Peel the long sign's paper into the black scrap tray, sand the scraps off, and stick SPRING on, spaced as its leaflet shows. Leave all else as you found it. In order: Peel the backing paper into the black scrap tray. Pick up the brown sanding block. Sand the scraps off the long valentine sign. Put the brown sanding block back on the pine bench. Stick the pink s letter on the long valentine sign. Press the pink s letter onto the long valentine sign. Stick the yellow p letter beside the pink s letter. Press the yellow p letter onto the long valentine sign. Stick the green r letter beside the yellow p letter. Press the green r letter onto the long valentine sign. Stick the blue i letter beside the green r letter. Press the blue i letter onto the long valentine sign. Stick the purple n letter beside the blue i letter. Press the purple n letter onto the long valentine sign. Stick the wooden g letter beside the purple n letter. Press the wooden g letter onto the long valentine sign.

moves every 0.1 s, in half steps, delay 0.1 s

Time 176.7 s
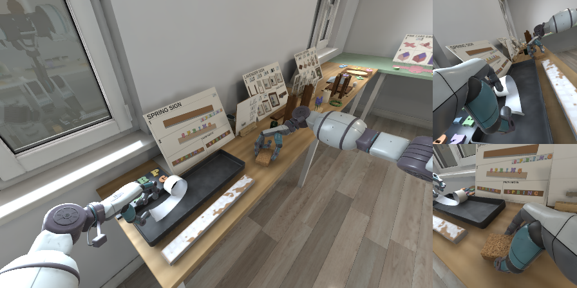C536 R553651431468574441411499546037t521518653i521595655m509556578e656601360 L440638354539587528469542414025t524473634i525410635m509446593e431594207

L493420486490476500500
L495422487490476500500
L495432489493480500500
L496446492494484501500
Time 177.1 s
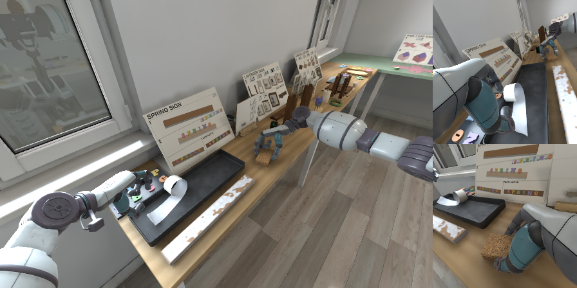C536 R553650430468574441411499546037t521518653i521595655m509556578e656601360 L438622351534590528484535408025t524473634i525410635m509446593e425583199

L498472496497490501500
L498490499
hold
hold
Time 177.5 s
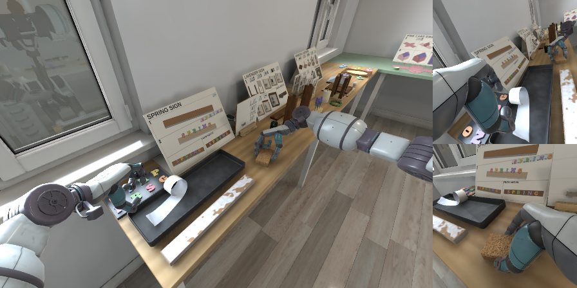C536 R553651431468574441411499546037t521518653i521595655m509556578e656601360 L438617350532590528490533406025t524473634i525410635m509446593e423580198

hold
L502504504496494495500t500503500i500498500
L504508505492488487500t499506505i499494505
L506514509488482482500t496509510i497491510
